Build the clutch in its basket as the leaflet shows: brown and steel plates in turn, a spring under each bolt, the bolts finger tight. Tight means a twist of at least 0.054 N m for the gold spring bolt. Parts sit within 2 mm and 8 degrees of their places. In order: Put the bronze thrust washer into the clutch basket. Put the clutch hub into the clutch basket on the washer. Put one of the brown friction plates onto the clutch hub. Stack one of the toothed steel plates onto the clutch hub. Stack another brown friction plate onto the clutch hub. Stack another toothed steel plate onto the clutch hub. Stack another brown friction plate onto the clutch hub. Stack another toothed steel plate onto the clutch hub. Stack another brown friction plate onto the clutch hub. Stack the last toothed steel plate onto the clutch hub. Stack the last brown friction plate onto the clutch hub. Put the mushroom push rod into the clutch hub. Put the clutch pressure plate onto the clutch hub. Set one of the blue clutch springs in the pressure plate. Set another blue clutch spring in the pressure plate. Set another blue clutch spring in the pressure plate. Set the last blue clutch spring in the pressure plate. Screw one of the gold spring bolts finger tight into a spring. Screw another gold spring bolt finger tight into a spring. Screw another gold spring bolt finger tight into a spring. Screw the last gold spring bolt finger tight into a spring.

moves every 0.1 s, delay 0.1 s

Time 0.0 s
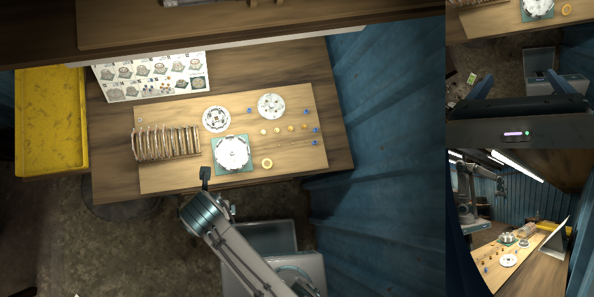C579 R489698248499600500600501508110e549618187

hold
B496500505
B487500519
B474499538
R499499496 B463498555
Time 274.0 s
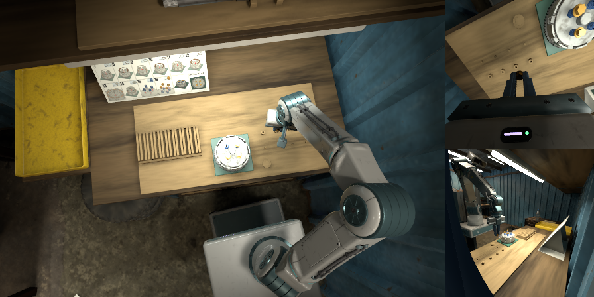C579 R546743317500600500401500511012e569633250

R465492488500480500500
R464494488499480500500
R465496489499481500500
R465498489500481500500
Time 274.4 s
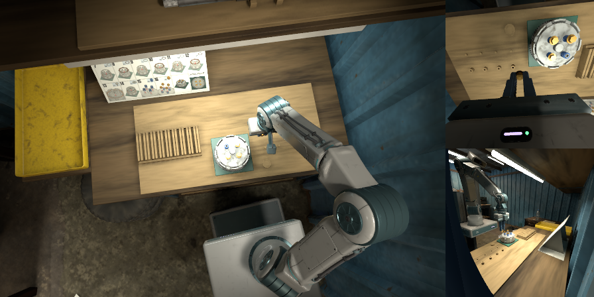C579 R531740312501600500402501482012e565631249

R464501488500481501500
R464505488500481501500e497505510
R465509489500481500500e500509516
R467513490500481500500e504514522
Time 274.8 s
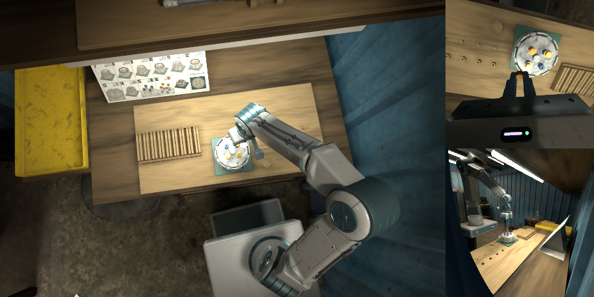C579 R516741307501600500410501456012e562632251

R470515490500482501500e502515523
R477515492500485501500e499512518
R484511495500489500500
R492506498
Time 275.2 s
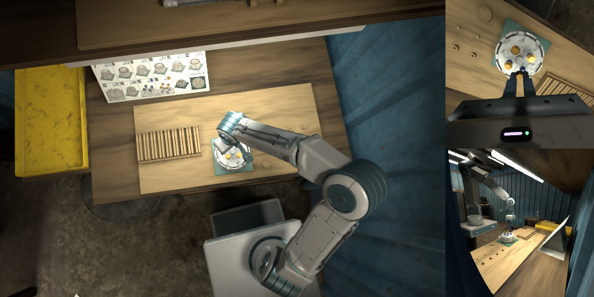C579 R505748303500600500424500435012e562637260

hold
hold
hold
R498504502
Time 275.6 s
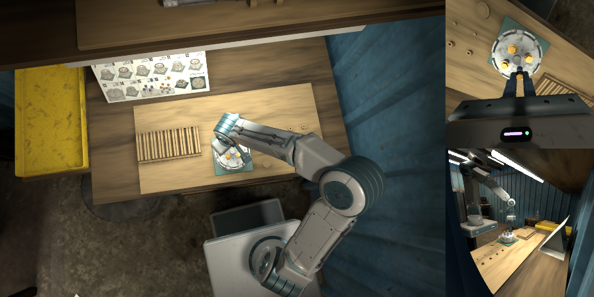C579 R504748303501600500425501434012e561638261

R497508504501500501500
R497509504
R499508501500500500500
R500508500
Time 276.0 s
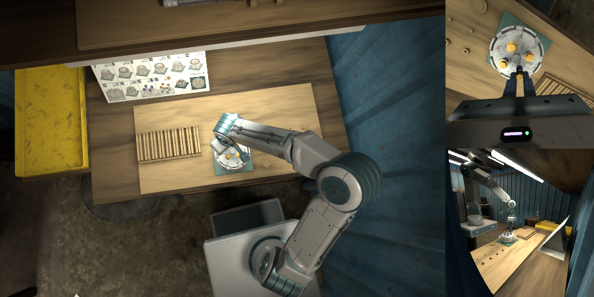C579 R503751304500600501425500433012e560640263

R500507500
R500504500
hold
hold
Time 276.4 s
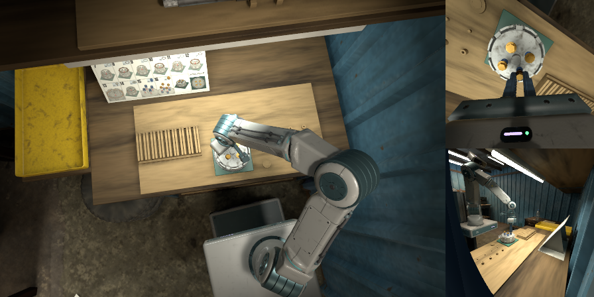C579 R503754304500600501425500434012e560641265

R500500500499503500500
R500501500499520500500
R500501500500538500500
R500501499500547499500
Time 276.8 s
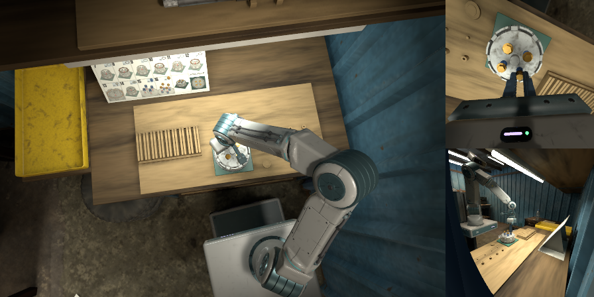C579 R503754304500600500414500449012e559640265

R500502499500548499500
R500502499500549500500
R501501499500549500500
R501501499500549500500
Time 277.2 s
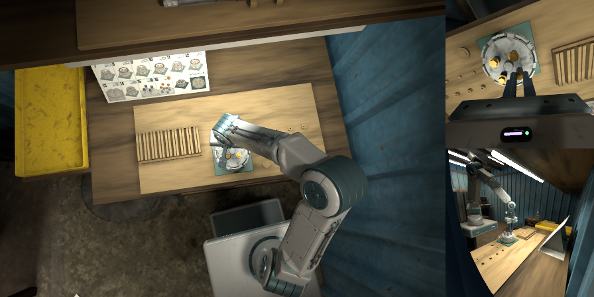C579 R503754304500600500401500517012e551636261

R500501499500549500500
R500501499500549500500
R500501500499548500500
R501501500499548500500
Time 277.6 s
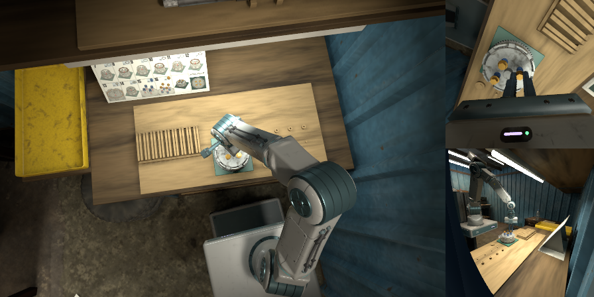C579 R503754304500600501437499578012e544633258

R501501499500549500500
R501501499500549499500
R501501500500548499500
R501501500500548500500
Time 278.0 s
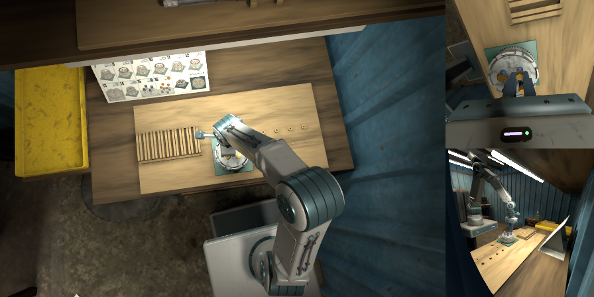C579 R503754304500600501503499600012e538632255

R501501499500549500500
R501501499500549499500
R501501499500549499500
R501501500500548500500
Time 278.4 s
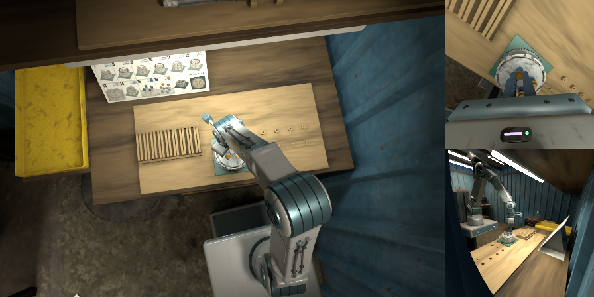C579 R503754304500600501574499567012e531631252

R501501500500548500500
R501501500500549499500
R501501499500549499500
R501501499500549500500
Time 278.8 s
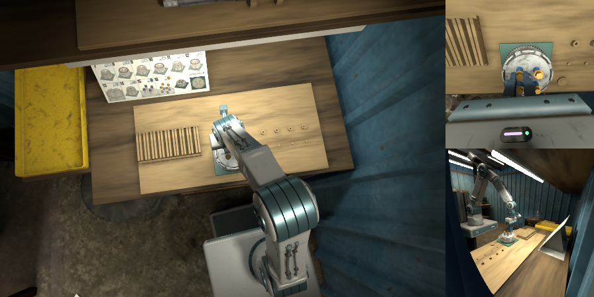C579 R503754304501600501599499511012e527630251

R501501499500548500500
R501501500500548499500
R501501500500549499500
R501501499501549499500
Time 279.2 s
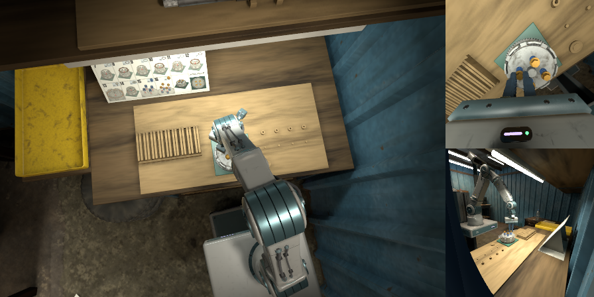C579 R502754304501600500583500444012e522630249

R501501499501549500500
R501501499500548500500
R501501500500548500500
R501501500500549499500
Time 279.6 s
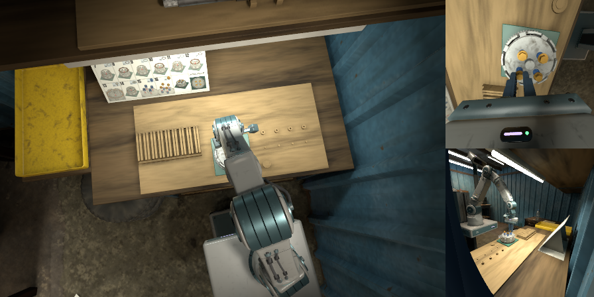C579 R502754304500600500526500403012e517631247

R501501500501549499500
R501501500501548500500
R501501500501548500500
R501501499500549500500
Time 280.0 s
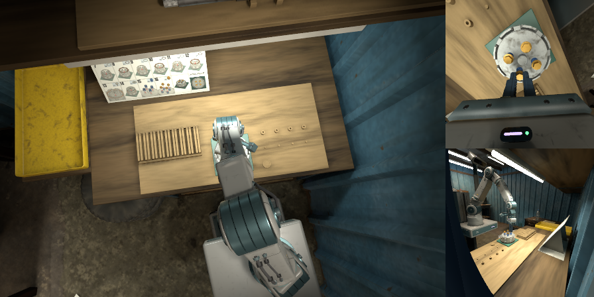C579 R502754304500600500457500410012e511632245

R501501499500549499500
R501501500500543499500
R501501500500525500500
hold
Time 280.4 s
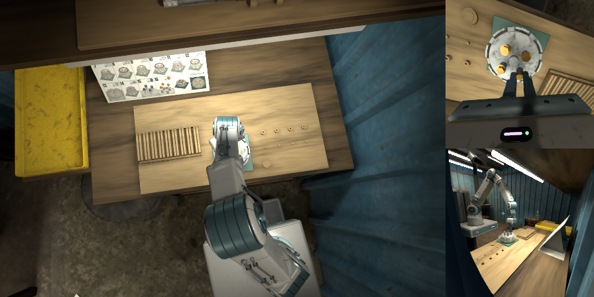C579 R502754304500600500411500454012e505633243

hold
R500500500500500500500
hold
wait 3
R500500500500500500512
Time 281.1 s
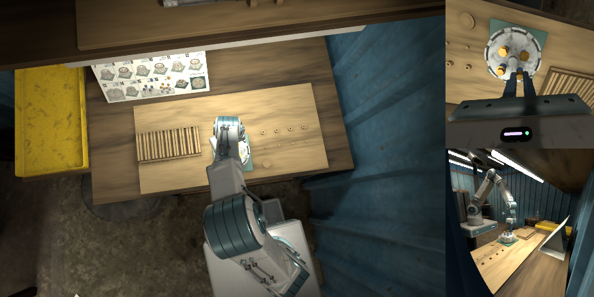C579 R502754304499600500410499457012e504634243

hold
hold
hold
R501500500500487499500
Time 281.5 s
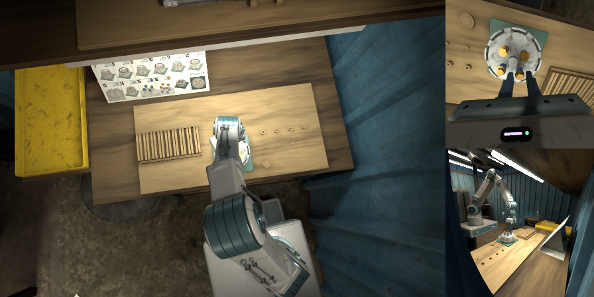C579 R502754304499600500410499457024e504634243

R501500500500464499500
R500499500500448500500
R500499500499443501500
R500500499499443501500
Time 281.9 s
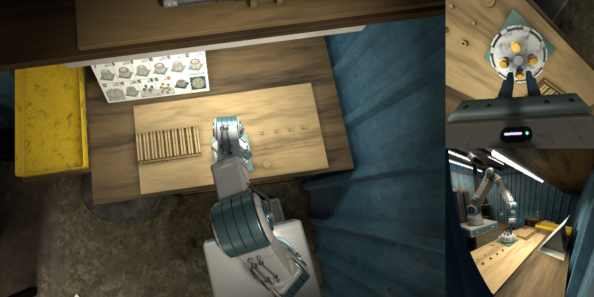C579 R502754304500600500445500417024e508632244

R500500500500443501500
R501500500500443500500
R501500500499443500500
R500500500499443500500
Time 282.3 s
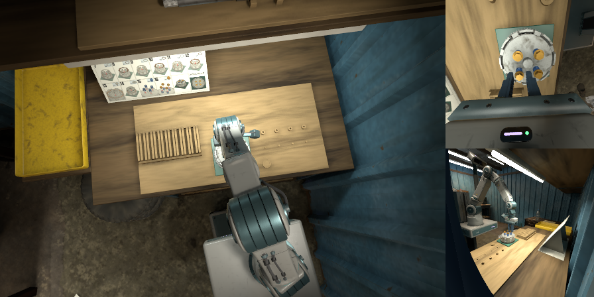C579 R503754304500600500525500403024e515631246

R500500500500443501500
R500500500500443501500
R500500500499443500500
R500500500499443500500
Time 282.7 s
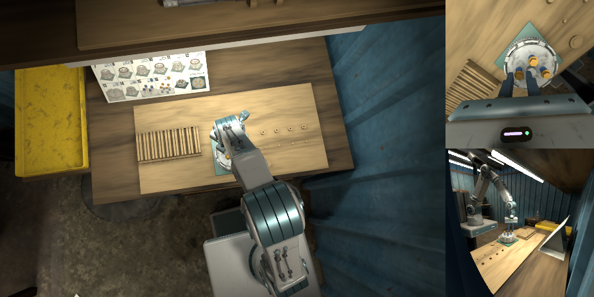C579 R503754304500600500589500454024e521630249

R500500499499443501500
R500500500500443501500
R500500500500443500500
R500500500500442500500
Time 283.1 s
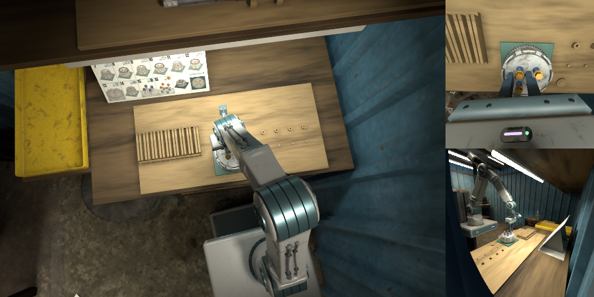C579 R503754304500600500594500535024e527630251

R500500500500443501500
R500500500500443501500
R500500500500443500500
R500500500500443500500
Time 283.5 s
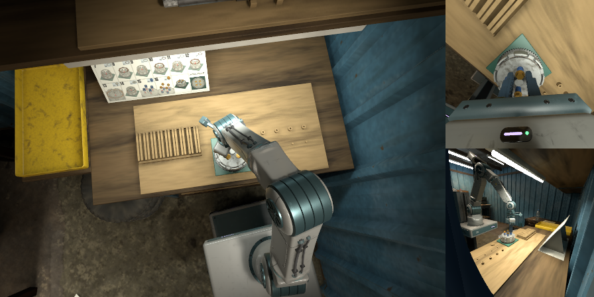C579 R503754304500600500537500593024e533631253

R500500500500443500500
R500500500500443501500
R500500500500443501500
R500500500500443500500
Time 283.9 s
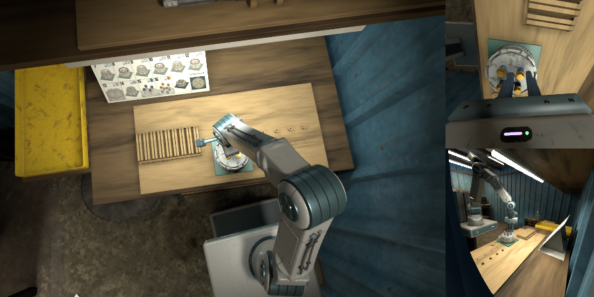C579 R503754304500600500456500590024e539632256

R500500500500443500500
R500500500500443501500
R501500500500443501500
R500500500500443501500
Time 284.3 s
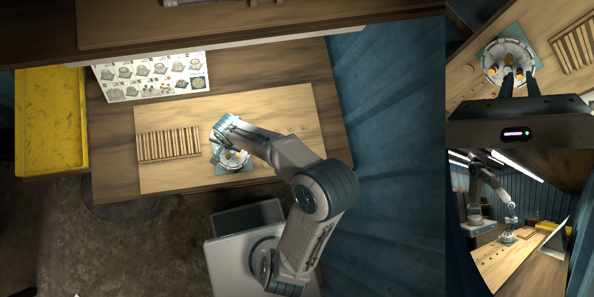C579 R503754304500600500404500527024e547634259

R500500500501443500500
R500500500501455500500
R500500499500477500500
hold
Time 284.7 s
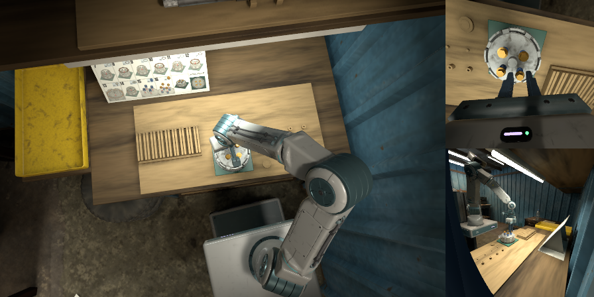C579 R503754304500600500409500458024e554638263

hold
hold
R500500500500501500485
hold
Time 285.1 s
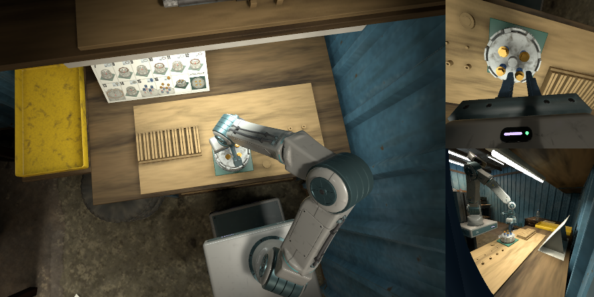C579 R503754304500600500410500457012e555638263

hold
R500500500
hold
R500501500
hold
R500502500
hold
R500501500
R500501500500510500500
R500501500500528500500
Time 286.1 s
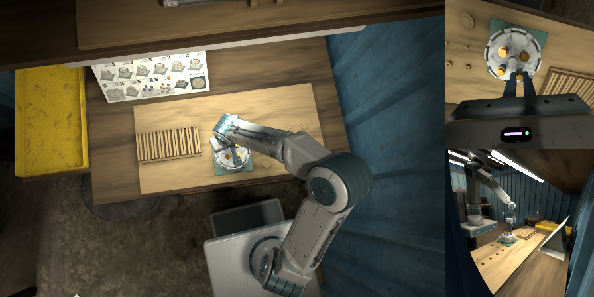C579 R503754304500600500410500457012e555638263

R500501500500542500500
R500501500500548500500
R501501500500548500500
R501501500499548499500
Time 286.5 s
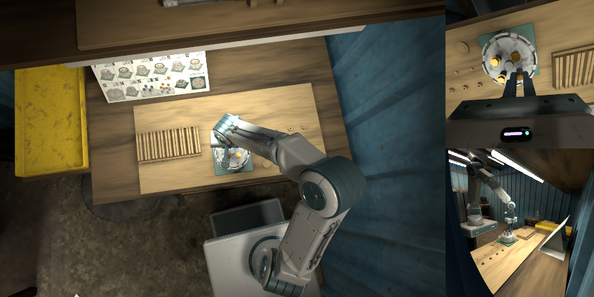C579 R503754304500600500400500508012e550635261

R501501500499548499500
R501501500500548499500
R501501499500548500500
R501501499500548500500
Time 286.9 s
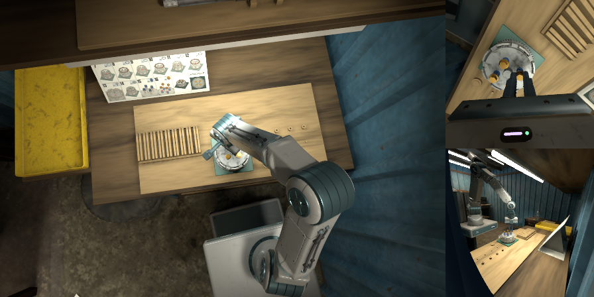C579 R502754304500600500429500570012e543633258

R501501499499547499500
R501502499499547499500
R501501499499548499500
R501501499500548500500
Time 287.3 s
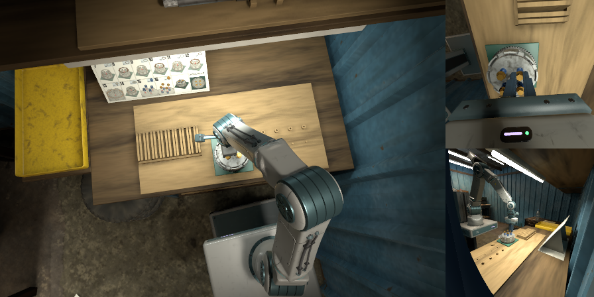C579 R502754304499600500490500600012e537632255

R501501499500547500500
R501501499500547499500
R501501499499548499500
R501501499499548500500
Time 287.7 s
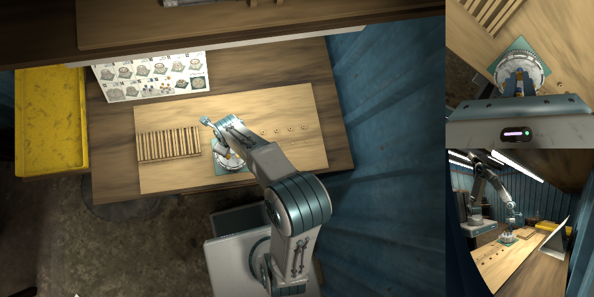C579 R502754304499600501557500582012e532631253

R501501499499547500500
R501502499500547499500
R501501499500548499500
R501501499500548500500
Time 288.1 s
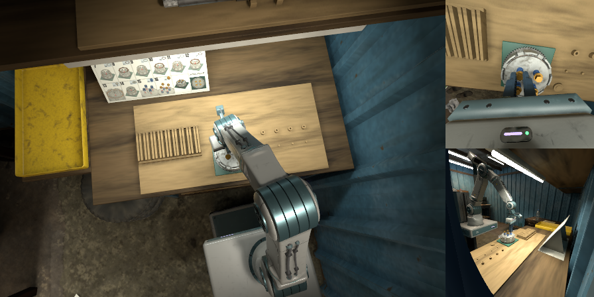C579 R502754305499600501596500527012e526630251

R501501499500547500500
R500502499500547500500
R500501499500548500500
R500501499500548500500
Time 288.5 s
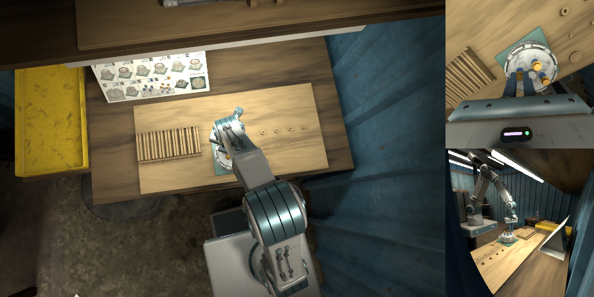C579 R503754305500600501591501459012e521630249

R500501499500547499500
R500502500500547499500
R500501500500547500500
R500501500500548500500
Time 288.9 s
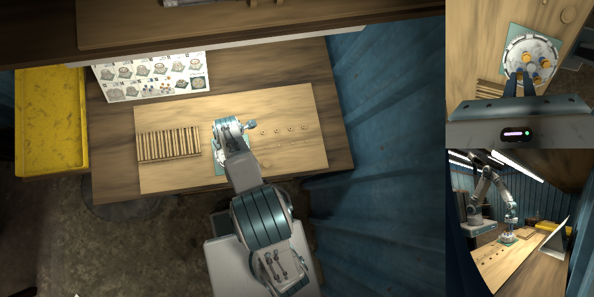C579 R503754304501600501543501410012e515631247

R500501500500548500500
R500501500500547500500
R500501500500547500500
R500501500500548499500
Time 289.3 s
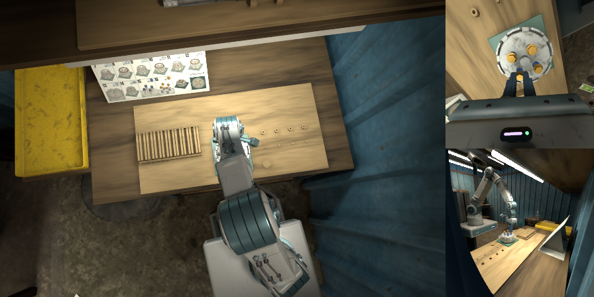C579 R503754304500600500475500403012e510632245

R500501500501548499500
R500501500501547499500
R500501500500537500500
R500501501500519500500
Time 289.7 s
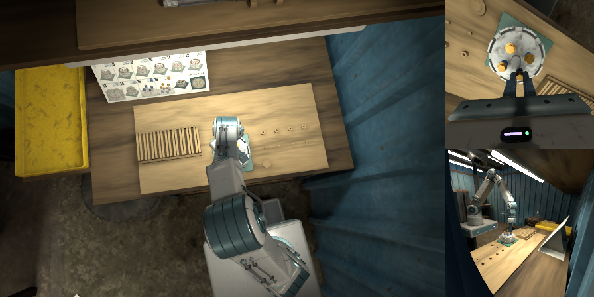C579 R502754304500600499419500442012e504634243

hold
hold
R501501501500499500512
hold
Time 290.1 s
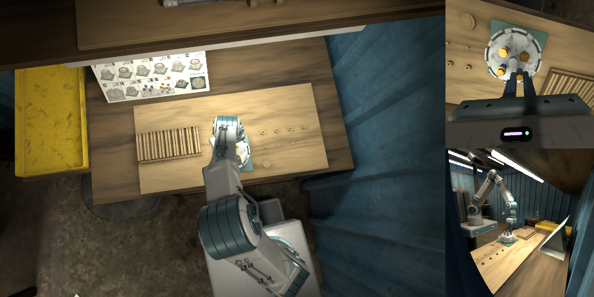C579 R502754304500600499410500457012e502635243

hold
hold
R500500499500496500500
R500499500500477500500
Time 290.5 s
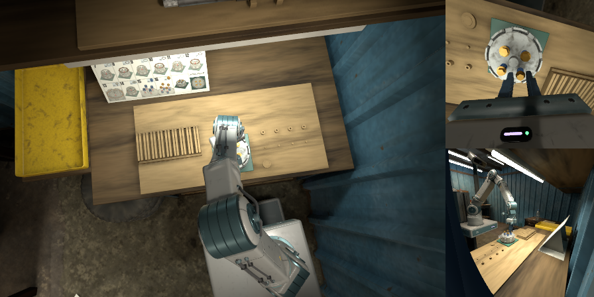C579 R503754304500600499410500456024e502635243

R500499500500456500500
R500499500499445501500
R500499500499442501500
R500499500499442501500
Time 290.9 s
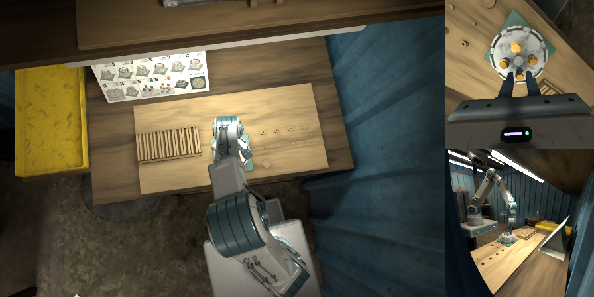C579 R503754304500600499445500417024e507633244

R500500500499443501500
R500500500499443501500
R500500500499443501500
R500500499499443501500
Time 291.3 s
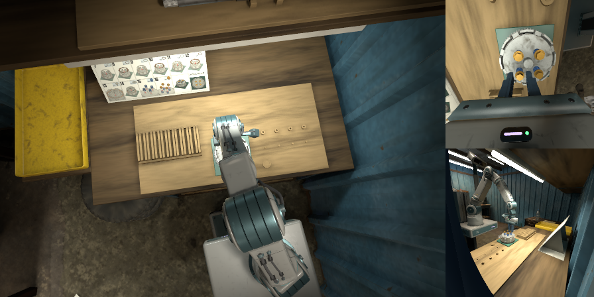C579 R503754304500600499526499403024e514632247

R500500500499443501500
R501500500500443501500
R500500500500443501500
R500500500499443501500
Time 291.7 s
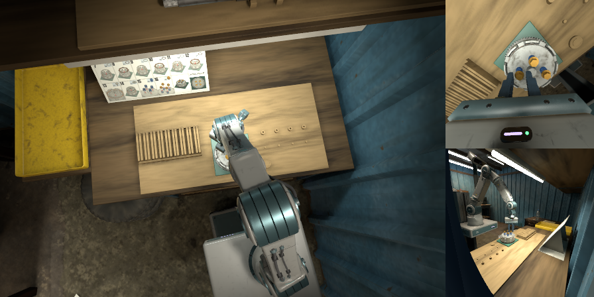C579 R503754304500600499589499454024e520631249

R500500501499443501500
R500500500499443501500
R500499500500443501500
R500500500500443501500
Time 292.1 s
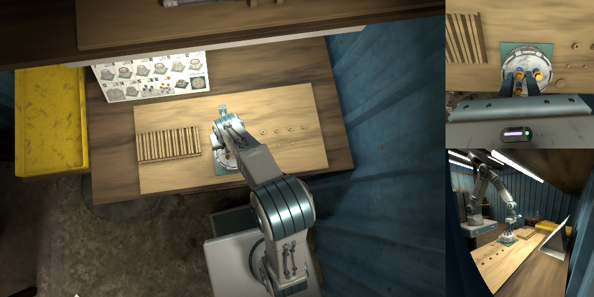C579 R503754304500600499589500545024e528631252

R500500500500443501500
R500500500500443501500
R500500500500443501500
R501500500500443500500
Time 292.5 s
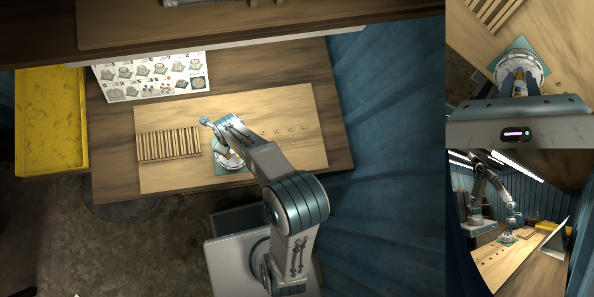C579 R503754304500600499537501593024e532631254

R500500500500443500500
R500500500499442501500
R500500500499443501500
R500500500500443501500
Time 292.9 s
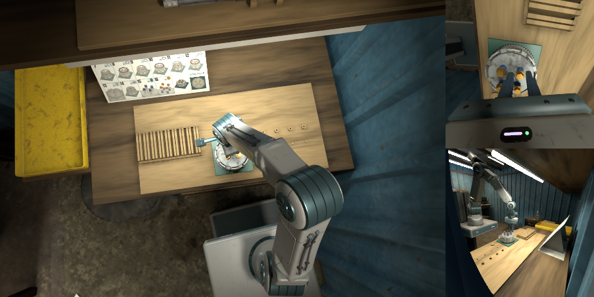C579 R503754304500600499455501589024e539632257

R500500499500443501500
R500499500500443501500
R500500501500443501500
R500500500500443501500
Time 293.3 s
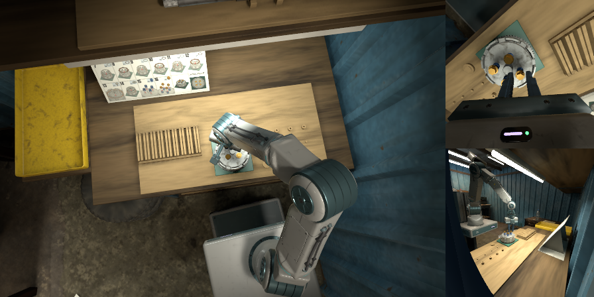C579 R503754304500600499404501526024e546635260

R500500500500447501500
R501500500500466501500
R500500500500487500500
hold
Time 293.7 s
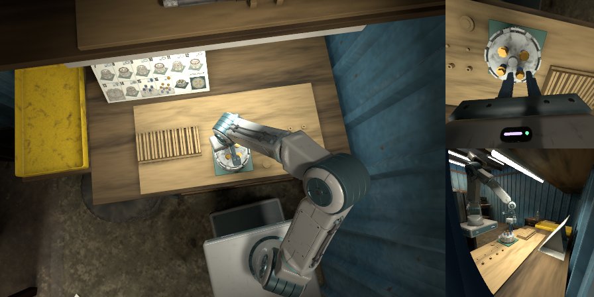C579 R503754304500600499409500458024e554638263

hold
R501500500500501501485
hold
R500500500500500500500
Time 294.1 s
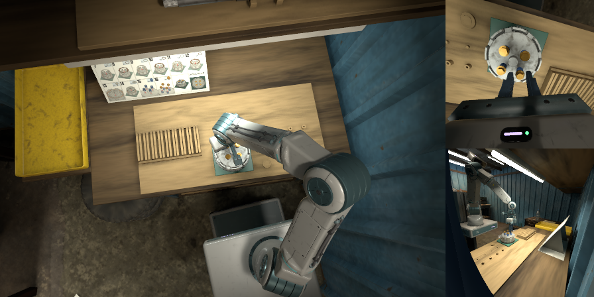C579 R503754304500600499410499456012e554638263

hold
R500501500
hold
hold
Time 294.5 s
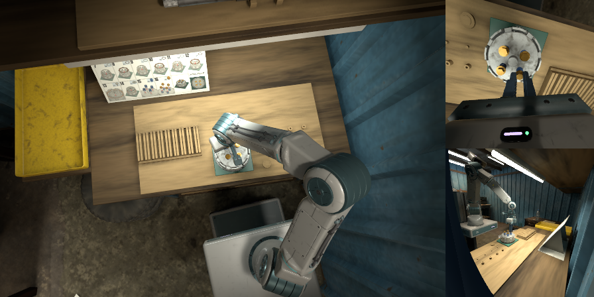C579 R503754304500600499410500456012e554638263

hold
R501502500500503500500
R501501500500519500500
R501501500500537499500
R501501500500546499500
R501501500500548499500
